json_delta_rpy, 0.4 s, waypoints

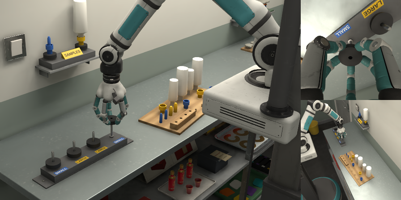R 532 231 108, 0 0 -100, 100 1 0, 42, tips 0 -29 146, 25 -8 146, 16 24 146, -17 24 146, -28 -9 146. Base. Camera -490 1265 865, 57 -70 -42, -76 -64 4

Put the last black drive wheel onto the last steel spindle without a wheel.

{"arm": {"position": {"x": 0.0, "y": 0.0, "z": -10.0}, "rotation": {"roll": 0.0, "pitch": 0.1, "yaw": 0.8}, "grip": 0.17, "thumb": {"thumb_x": 0.0, "thumb_y": 21.0, "thumb_z": -11.0}, "index": {"index_x": -24.0, "index_y": 10.0, "index_z": -15.0}, "middle": {"middle_x": -15.0, "middle_y": -25.0, "middle_z": -16.0}, "ring": {"ring_x": 14.4, "ring_y": -24.8, "ring_z": -15.0}, "little": {"little_x": 28.1, "little_y": 8.7, "little_z": -15.6}}, "base": {"forward": -0.1, "left": -0.1, "turn_left": 0.0}}
